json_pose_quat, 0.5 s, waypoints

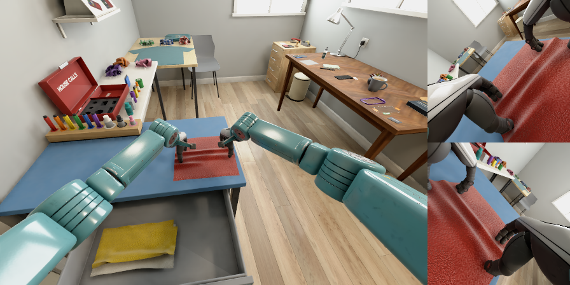R 668 -142 865, 1 -1 -100, 98 18 0, 50, tips 15 15 124, 21 78 125, 4 80 125. L 670 44 865, 0 0 -100, -98 18 0, 53, tips 15 -13 125, 21 -79 125, 4 -82 125. Base. Head -8 42. Camera 142 -12 1391, 74 -10 -67, -14 -99 0
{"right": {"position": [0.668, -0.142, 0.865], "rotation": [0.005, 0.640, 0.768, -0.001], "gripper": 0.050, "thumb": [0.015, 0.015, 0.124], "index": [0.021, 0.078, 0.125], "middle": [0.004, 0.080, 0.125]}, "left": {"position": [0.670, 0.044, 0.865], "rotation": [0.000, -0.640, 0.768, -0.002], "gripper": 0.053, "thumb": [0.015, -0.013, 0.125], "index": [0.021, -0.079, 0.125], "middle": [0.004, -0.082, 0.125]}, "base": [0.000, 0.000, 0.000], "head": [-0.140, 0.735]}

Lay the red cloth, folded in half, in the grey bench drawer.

{"right": {"position": [0.668, -0.142, 0.862], "rotation": [0.003, 0.641, 0.768, -0.003], "gripper": 0.031, "thumb": [0.016, 0.026, 0.123], "index": [0.021, 0.071, 0.125], "middle": [0.004, 0.075, 0.124]}, "left": {"position": [0.670, 0.045, 0.862], "rotation": [-0.001, -0.641, 0.768, -0.001], "gripper": 0.025, "thumb": [0.016, -0.029, 0.123], "index": [0.021, -0.068, 0.125], "middle": [0.004, -0.073, 0.125]}, "head": [-0.143, 0.734]}
